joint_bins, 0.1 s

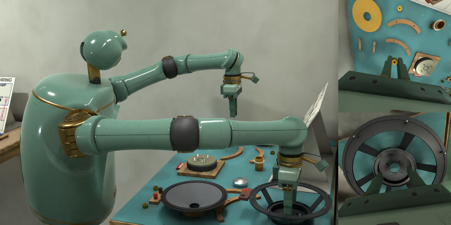R joints 113 28 -111 50 -103 96 -165, 684 -300 44, 0 1 -100, -42 -91 -1, 65. L joints 121 33 -95 74 141 -119 58, 620 222 165, 0 0 -100, -40 -92 0, 15. Torso joints 189. Base. Camera 364 -1326 616, 0 96 -27, 100 -2 -7

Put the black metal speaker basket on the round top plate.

125 128 129 127 128 125 129 151 128 128 128 128 128 128 128 0 128 128 128 128
